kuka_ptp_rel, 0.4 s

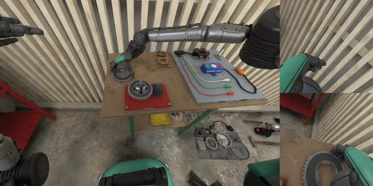R joints 114 25 -112 83 109 -41 -10, 590 6 831, -4 -5 -100, 49 87 -7, 96, tips 16 -4 124, 21 118 116, 4 119 117, -13 115 117, -28 112 97. L joints 35 16 13 141 18 -90 84, 536 260 1078, 75 -57 -34, -60 -80 2, 96, tips 15 12 123, 21 -106 124, 4 -106 125, -13 -107 122, -28 -104 102. Torso joints 166. Base. Camera 181 -12 1198, 59 -11 -80, -14 -99 3

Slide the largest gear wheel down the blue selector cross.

R: PTP_REL {A1 1.43, A2 0.60, A3 1.37, A4 0.50, A5 0.56, A6 -2.17, A7 0.26}
R: GRIP(92.5)
R: SET_thumb({thumb_x -0.7, thumb_y -1.5, thumb_z -0.4})
R: SET_ring({ring_x 0.0, ring_y -3.6, ring_z 0.9})
L: PTP_REL {A1 -0.09, A2 -0.02, A3 -0.01, A4 -0.02, A5 -0.02, A6 0.09, A7 -0.02}
